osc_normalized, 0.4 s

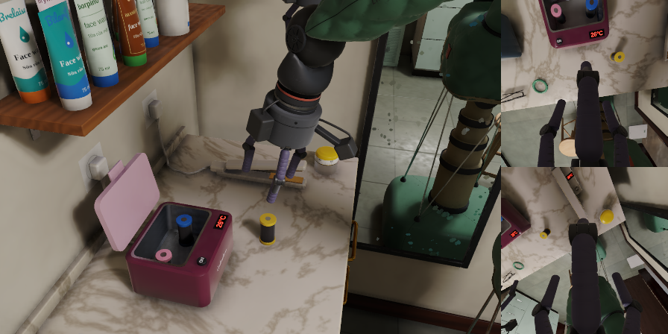R 596 -279 365, 0 0 -100, 0 -100 0, 102. L 602 60 264, 23 -2 -97, 29 -95 9, 73. Camera 489 608 677, 21 -79 -57, -97 -26 0

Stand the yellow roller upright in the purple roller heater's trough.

[0.000, -0.002, -0.001, 0.000, 0.000, 0.000, -1.00, -0.024, -0.364, -0.420, -0.033, -0.128, 0.175, -0.28]
